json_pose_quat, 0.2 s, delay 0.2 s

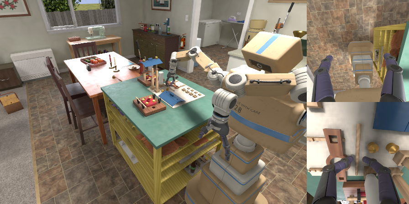R -3 -816 45, 4 -17 -98, 100 1 3, 22, tips 0 -20 146, 0 19 147. L 408 42 216, 0 0 -100, 0 -100 0, 126, tips 0 75 146, 0 -74 147. Base. Camera 892 342 768, -44 -72 -53, -85 53 -2
{"right": {"position": [-0.003, -0.816, 0.045], "rotation": [0.073, 0.702, 0.707, -0.048], "gripper": 0.022, "thumb": [0.000, -0.020, 0.146], "index": [0.000, 0.019, 0.147]}, "left": {"position": [0.408, 0.042, 0.216], "rotation": [0.001, -1.000, 0.000, 0.001], "gripper": 0.126, "thumb": [0.000, 0.075, 0.146], "index": [0.000, -0.074, 0.147]}, "base": [0.000, 0.000, 0.000]}

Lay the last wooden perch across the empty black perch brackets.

{"right": {"position": [-0.004, -0.814, 0.024], "thumb": [0.000, -0.019, 0.146]}}
